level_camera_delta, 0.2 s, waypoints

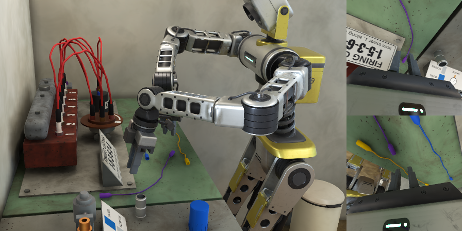R 9 530 1258, 12 93 34, -93 -1 36, 19. L -91 529 985, -24 97 -3, 35 6 -93, 20. Base. Camera 608, 2 35 94, 100 -4 0

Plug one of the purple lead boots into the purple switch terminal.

R510528466498509500500 L470528472490517511500 B500500500
